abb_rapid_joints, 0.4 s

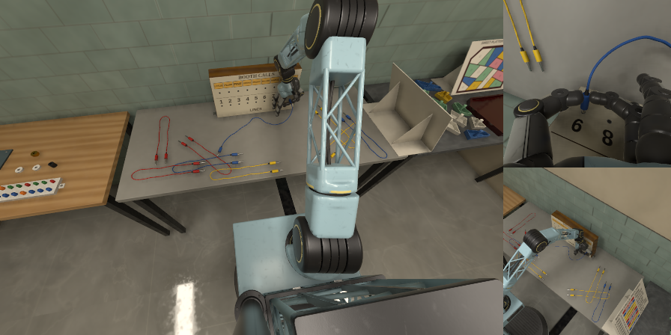R joints 9 45 5 86 -29 45 -83, 847 -160 78, 11 -30 -95, -11 95 -31, 7, tips 0 -18 156, 30 95 176, 0 13 159, -30 95 176. Torso joints 494. Base. Camera 7 193 781, 52 -8 -85, -14 -99 0
MoveAbsJ [9.0,45.0,4.7,85.6,-28.7,45.1,-83.3], vmax, fine, tool0;
g_MoveTo 7.3;
Set_thumb [0.0,-17.7,156.5];
Set_index [30.3,95.1,176.2];
Set_middle [0.0,12.9,159.0];
Set_ring [-30.3,95.5,176.0];
Set_torso [494.1];
Set_base [0.0,0.0,0.0];

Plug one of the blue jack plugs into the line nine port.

MoveAbsJ [9.8,43.9,5.2,88.0,-29.5,41.4,-84.5], vmax, fine, tool0;
g_MoveTo 6.3;
Set_thumb [0.0,-18.7,156.5];
Set_index [30.3,94.8,176.3];
Set_middle [0.0,13.0,159.1];
Set_ring [-30.3,95.9,176.1];
Set_base [0.2,0.0,0.0];
